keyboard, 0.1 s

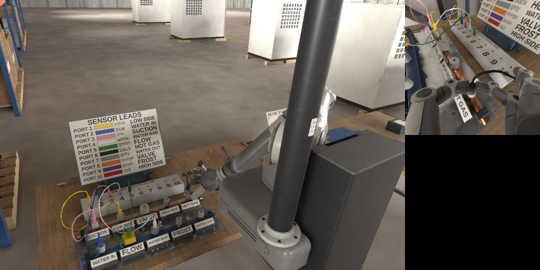R -48 809 1039, -82 57 7, 9 0 100, 7, tips 0 -17 155, 30 96 176, 0 13 158, -30 96 176. Base. Camera 898, 1 45 89, 100 -3 0

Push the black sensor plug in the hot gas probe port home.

> r2 x7
